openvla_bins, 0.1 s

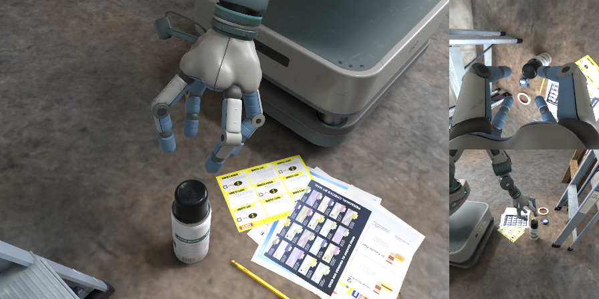R -32 -8 579, -27 86 43, 89 5 45, 75, tips 0 -47 158, 47 0 157, 0 47 157, -47 0 157. Camera 741, 7 -62 -79

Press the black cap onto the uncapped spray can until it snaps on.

129 126 128 124 126 129 120 128 128 128 128 128 128 128 128 128 128 128 128
